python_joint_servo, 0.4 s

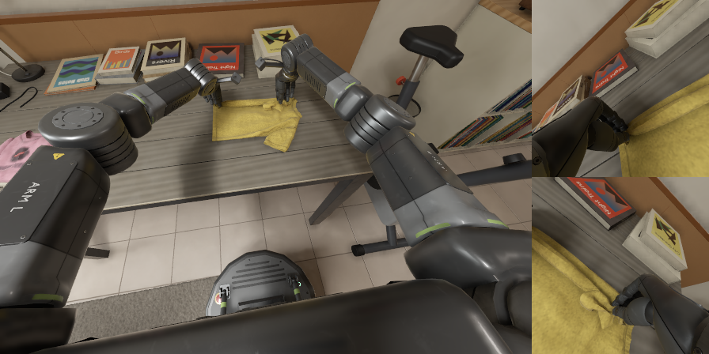R joints 86 13 -67 39 53 -65 25, 740 -190 773, -14 0 -99, 99 0 -14, 0, tips 16 44 125, 23 55 127, 3 49 126, -13 47 122, -28 49 110. L joints 92 6 -99 38 61 -43 50, 773 56 766, 12 0 -99, -99 0 -12, 0, tips 17 -40 125, 21 -54 127, 5 -49 125, -13 -47 122, -28 -49 109. Torso joints 181. Base. Head -9 52. Camera 150 -40 1246, 47 -7 -88, -15 -99 0
right.servo_j([1.499, 0.233, -1.166, 0.677, 0.927, -1.137, 0.436])
right.gripper.move(0.000)
right.move_thumb(0.016, 0.044, 0.125)
right.move_index(0.023, 0.055, 0.127)
right.move_middle(0.003, 0.049, 0.126)
right.move_ring(-0.013, 0.047, 0.122)
right.move_little(-0.028, 0.049, 0.110)
left.servo_j([1.607, 0.099, -1.736, 0.664, 1.069, -0.746, 0.874])
left.gripper.move(0.000)
left.move_thumb(0.017, -0.040, 0.125)
left.move_index(0.021, -0.054, 0.127)
left.move_middle(0.005, -0.049, 0.125)
left.move_ring(-0.013, -0.047, 0.122)
left.move_little(-0.028, -0.049, 0.109)
torso.move(0.181)
base.move(0.000, 0.000, 0.000)
head.move(-0.150, 0.902)

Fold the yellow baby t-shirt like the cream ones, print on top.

right.servo_j([1.498, 0.273, -1.216, 0.755, 0.944, -1.129, 0.489])
right.move_thumb(0.016, 0.041, 0.122)
right.move_index(0.021, 0.061, 0.125)
right.move_middle(0.004, 0.060, 0.125)
right.move_ring(-0.014, 0.065, 0.123)
right.move_little(-0.029, 0.066, 0.111)
left.servo_j([1.614, 0.109, -1.736, 0.687, 1.070, -0.762, 0.879])
left.move_thumb(0.016, -0.040, 0.121)
left.move_index(0.021, -0.060, 0.125)
left.move_middle(0.004, -0.061, 0.125)
left.move_ring(-0.014, -0.063, 0.122)
left.move_little(-0.030, -0.065, 0.110)
